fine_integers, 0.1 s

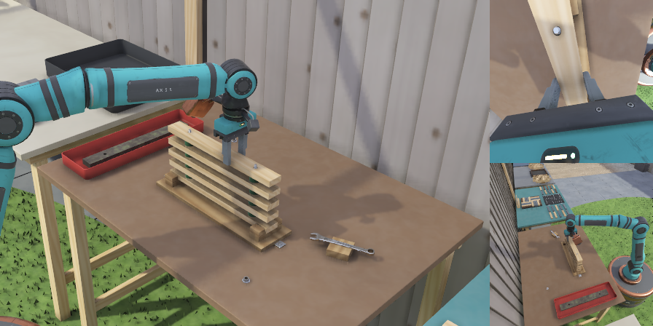R 654 -429 193, 0 0 -100, -98 22 0, 43. Camera -587 -1222 1052, 73 45 -51, 54 -84 3
65391,-42949,19300,-19639,24490,65,4348

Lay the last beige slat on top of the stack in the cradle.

65385,-42918,19052,-19628,24470,86,3493
